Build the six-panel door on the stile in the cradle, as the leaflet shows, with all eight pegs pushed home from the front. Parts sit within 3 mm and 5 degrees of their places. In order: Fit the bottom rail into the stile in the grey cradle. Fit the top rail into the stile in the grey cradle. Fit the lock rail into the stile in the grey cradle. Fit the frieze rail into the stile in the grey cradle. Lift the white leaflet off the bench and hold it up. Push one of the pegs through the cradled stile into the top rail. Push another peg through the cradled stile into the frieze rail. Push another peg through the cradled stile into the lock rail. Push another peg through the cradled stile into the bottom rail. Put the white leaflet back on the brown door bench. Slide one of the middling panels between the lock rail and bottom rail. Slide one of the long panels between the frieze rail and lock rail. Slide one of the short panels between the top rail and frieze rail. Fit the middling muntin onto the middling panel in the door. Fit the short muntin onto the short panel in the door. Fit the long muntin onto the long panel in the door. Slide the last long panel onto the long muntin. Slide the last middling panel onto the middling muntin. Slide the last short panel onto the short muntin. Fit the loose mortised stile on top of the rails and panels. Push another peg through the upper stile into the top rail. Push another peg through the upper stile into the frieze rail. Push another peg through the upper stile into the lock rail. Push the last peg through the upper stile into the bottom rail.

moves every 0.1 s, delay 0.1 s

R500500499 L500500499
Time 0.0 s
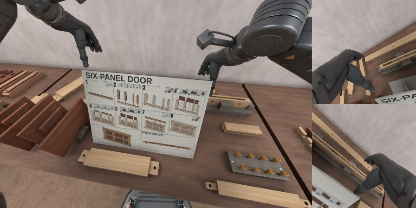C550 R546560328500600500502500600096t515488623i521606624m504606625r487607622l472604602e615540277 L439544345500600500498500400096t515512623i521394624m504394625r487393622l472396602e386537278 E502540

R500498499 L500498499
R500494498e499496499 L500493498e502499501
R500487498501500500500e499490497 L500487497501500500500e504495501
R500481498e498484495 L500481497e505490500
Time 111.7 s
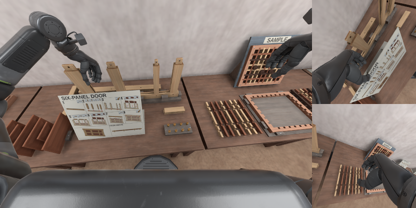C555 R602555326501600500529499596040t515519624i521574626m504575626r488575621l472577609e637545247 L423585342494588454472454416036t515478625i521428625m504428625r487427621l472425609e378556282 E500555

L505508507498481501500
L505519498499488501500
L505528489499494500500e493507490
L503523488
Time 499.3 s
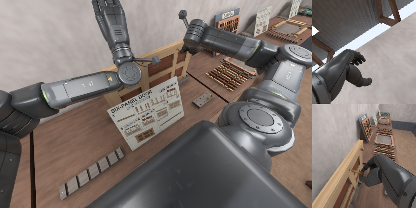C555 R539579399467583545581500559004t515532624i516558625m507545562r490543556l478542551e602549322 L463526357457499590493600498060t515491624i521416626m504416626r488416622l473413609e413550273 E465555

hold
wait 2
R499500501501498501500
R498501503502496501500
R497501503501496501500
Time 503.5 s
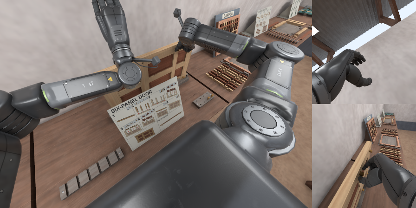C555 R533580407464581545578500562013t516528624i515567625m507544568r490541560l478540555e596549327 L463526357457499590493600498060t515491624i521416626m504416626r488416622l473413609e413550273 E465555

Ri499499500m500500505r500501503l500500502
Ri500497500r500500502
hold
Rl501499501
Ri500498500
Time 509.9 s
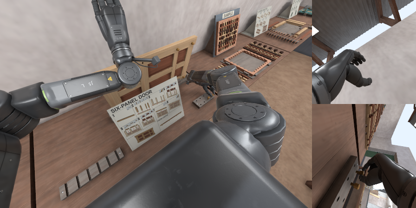C555 R608653380549557434581499559005t515533624i515562625m507544574r490540566l479539560e574576336 L463526357457499590493600498060t515491624i521416626m504416626r488416622l473413609e413550273 E465555

Rt500503499i500497499
Rt501507497i501493497m500500498r500500498l500501498
Rt501508497i501492497m500500497r500500497l501500497
Rt501509497i501492497m500500497r500500497l501500497
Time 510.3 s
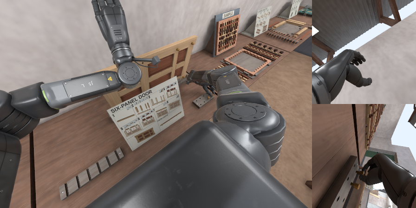C555 R608653380549557434581499559003t515534625i515561626m507544574r490540566l479539560e574576336 L463526357457499590493600498060t515491624i521416626m504416626r488416622l473413609e413550273 E465555

Ri501492498m500500497r500500497l501500497
Rm500500497r500500497
Rm500500497r500500497l500500498
Rm500500497r500500497l500500498
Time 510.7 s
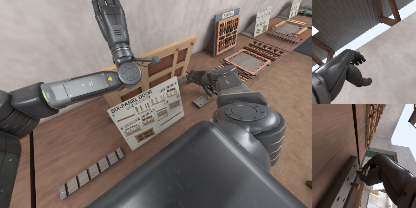C555 R608653380549557434581499559002t515535624i516560625m507544570r490540561l479539556e574576336 L463526357457499590493600498060t515491624i521416626m504416626r488416622l473413609e413550273 E465555

hold
Rm500500497r500501497l500501498
hold
R499497499t501508498m500500497l500501498
R499492499
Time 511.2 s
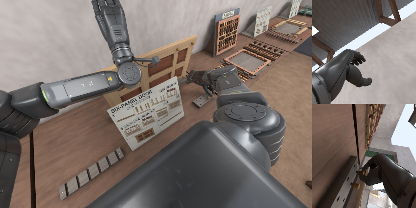C555 R608653380549557434581499559002t515535624i515560625m507544565r490541557l478540552e574576336 L463526357457499590493600498060t515491624i521416626m504416626r488416622l473413609e413550273 E465555

R500486499m500501498r500501499l500501499
R500481499
R500474499
R500465499r499502499e517475498
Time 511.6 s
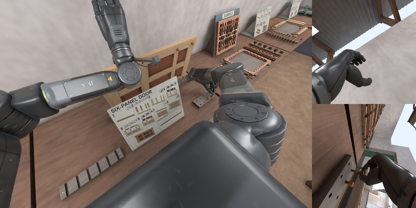C555 R608647380549557434581499559003t515535624i516560625m507545563r490542556l478541551e578573335 L463526357457499590493600498060t515491624i521416626m504416626r488416622l473413609e413550273 E465555

R498462500502501503500
R493463500506502508500
R488468501509503512500
R482471502511504514500
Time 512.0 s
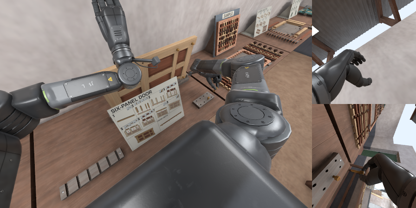C555 R607634381545562436581501558003t515535624i516560625m507545563r490543556l478541551e587562333 L463527357457499590493600498060t515491624i521416626m504416626r488416622l473413609e413550273 E465555

R477474502511504516500
R473475500511504516500
R470475499510504517500
R468475498509505517500
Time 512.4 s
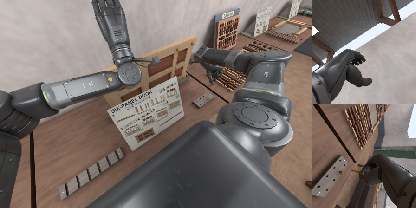C555 R596623382524581447583511555003t515535624i516560625m507545563r490543556l478541551e596555327 L463527357457499590493600498060t515491624i521416626m504416626r488416622l473413609e413550273 E465555

R467475497508505518500
R465475496508505518500
R463475494507505518500
R462475493507506518500
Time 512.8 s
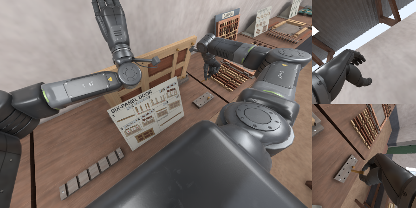C555 R581613381499590456582526551003t515535624i516560625m507545563r490543556l478541551e601551323 L463526357457499590493600498060t515491624i521416626m504416626r488416622l473413609e413550273 E465555

R460475492506506518500
R459475491505507519500
R458476490505507519500
R458476489505507518500
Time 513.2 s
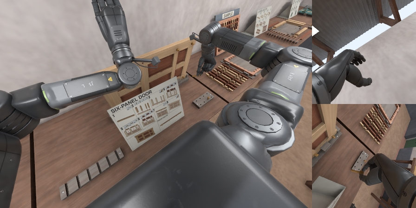C555 R564602378472589465577542547003t515535624i516560625m507545563r490543556l478541551e604549320 L463526357457499590493600498060t515491624i521416626m504416626r488416622l473413609e413550273 E465555

R456476488504507518500
R455476487504508519500
R455478487504508518500
R453478486503509518500
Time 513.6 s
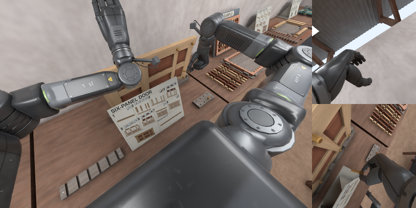C555 R545592374447581475569558542003t515535624i516560625m507545563r490543556l478541551e606548317 L463526357457499590493600498060t515491624i521416626m504416626r488416622l473413609e413550273 E465555

R451479485503509518500
R451480484503509518500
R450481484503510518500
R450483484502510517500
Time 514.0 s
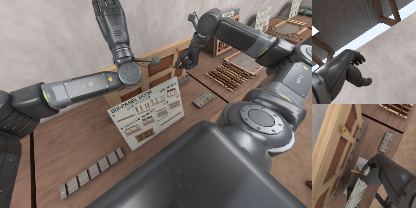C555 R527584369428568485560571538003t515535624i516560625m507545563r490543556l478541551e606548317 L463526357457499590493600498060t515491624i521416626m504416626r488416622l473413609e413550273 E465555

R449487485502511517500
R447492487502511517500
R448500490501510515500
R450509494501507510500e480502521 Le500500501
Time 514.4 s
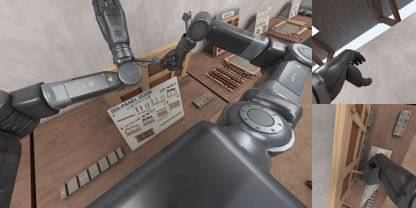C555 R503577363412547501545584531003t515535624i516560625m507545563r490543556l478541551e603548321 L463526357457499590493600498060t515491624i521416626m504416626r488416622l473413609e413550273 E465555

R462512498500504505500
R481507500
R496504500
hold
